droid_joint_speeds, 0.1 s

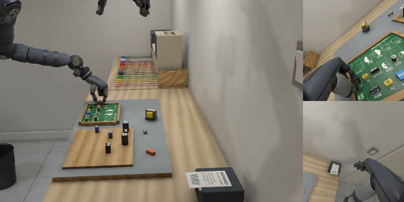R joints 104 12 -74 82 -114 96 -115, 591 12 528, 0 0 -100, 100 0 0, 96, tips 15 -12 123, 21 106 124, 4 106 125, -13 107 122, -28 104 102. L joints -47 33 42 94 66 -40 -21, 232 610 53, 1 -1 -100, -94 -33 0, 4, tips 15 -32 124, 16 -58 126, 7 -44 67, -10 -42 59, -22 -40 53. Torso joints 833. Camera 878 -752 585, -26 91 -34, 96 27 -2

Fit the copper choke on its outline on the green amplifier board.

[0.00, 0.00, 0.00, 0.00, 0.00, 0.00, 0.00, 0.00, 0.000, 0.000, 0.000, 0.000, 0.000, 0.000, 0.000, 0.000, 0.000, 0.000, 0.000, 0.000, 0.000, 0.000, 0.000, 0.00, 0.00, 0.00, 0.00, 0.00, 0.00, 0.00, 1.00, 0.000, 0.000, 0.000, 0.000, 0.000, 0.000, 0.000, 0.000, 0.000, 0.000, 0.000, 0.000, 0.000, 0.000, 0.000, 0.000]
